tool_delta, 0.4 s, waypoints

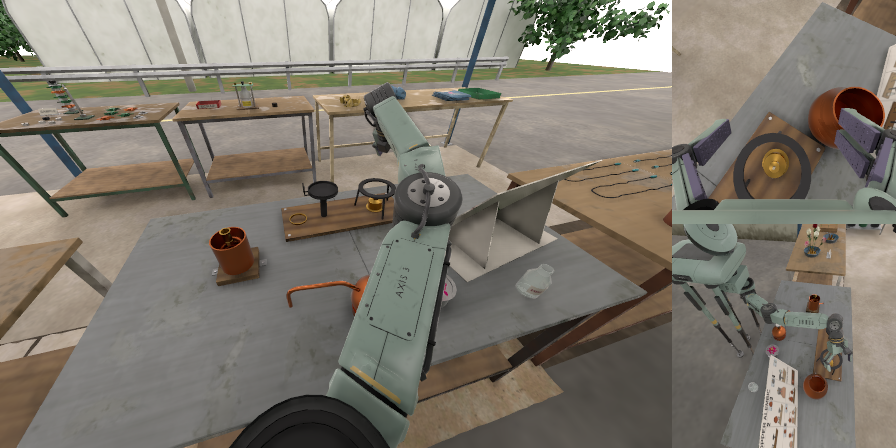R 211 330 745, 39 81 43, 74 0 -67, 120. Base. Head -15 40. Camera 1325, 0 64 77, 100 0 0

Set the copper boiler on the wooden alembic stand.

R524634528520495472500 B500500500
